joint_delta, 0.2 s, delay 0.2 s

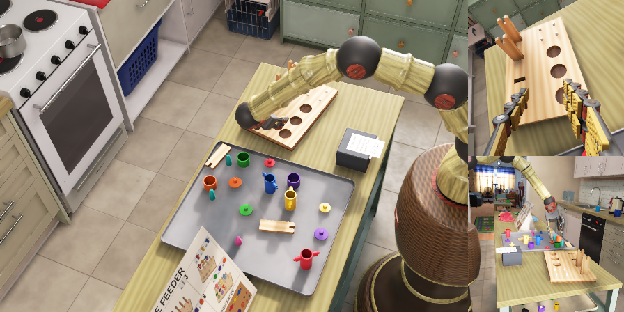R joints 13 34 31 73 -51 63 -25, 596 -328 140, -27 -65 -71, -75 61 -27, 57. Torso joints 249. Base. Camera 557 1012 1580, 9 -63 -77, -100 -6 -7

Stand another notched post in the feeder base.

R458396532580632383604500 B500500500
